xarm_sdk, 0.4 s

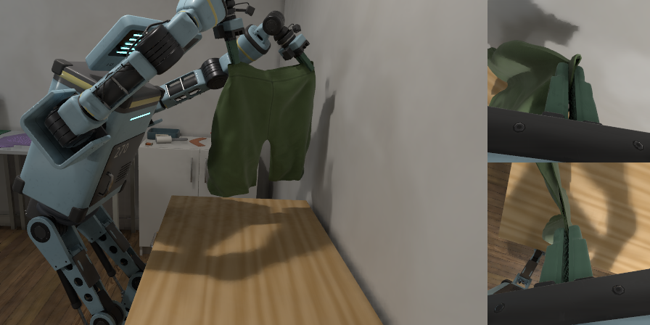R 468 12 1378, 25 18 -95, 64 -77 2, 3. L 717 228 1368, 69 19 -70, 53 -79 31, 4. Base. Camera 641 -1199 1370, -10 96 -26, 99 12 6
right.set_servo_cartesian([467.7, 11.9, 1377.5, 178.5, -18.2, 40.4])
right.set_gripper_position(23)
left.set_servo_cartesian([717.3, 228.1, 1367.7, 156.2, -40.2, 49.8])
left.set_gripper_position(28)
base.move(0.0, 0.0, 0.0)

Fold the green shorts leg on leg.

right.set_servo_cartesian([466.9, 10.8, 1378.1, 178.5, -18.2, 40.4])
right.set_gripper_position(42)
left.set_servo_cartesian([716.7, 227.1, 1368.5, 156.1, -40.4, 49.8])
left.set_gripper_position(40)
base.move(4.0, -23.3, -13.2)
